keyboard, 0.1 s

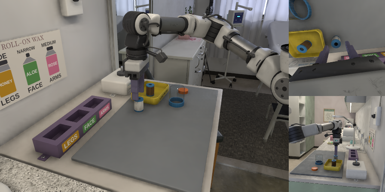R -22 306 663, 0 100 0, -27 0 -96, 53. Base. Camera 385, 0 43 90, 100 0 0

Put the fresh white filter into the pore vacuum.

> f3 w1
